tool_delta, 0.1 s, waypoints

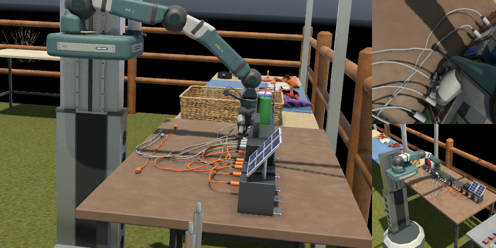R 223 472 1960, -14 79 -59, 12 61 78, 1, tips 18 35 106, 19 57 107, 7 46 62. Base. Camera 498, 1 21 98, 100 -4 0

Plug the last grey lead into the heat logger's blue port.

R496500500500500500499t500509496i502490494m500500500 B500500500
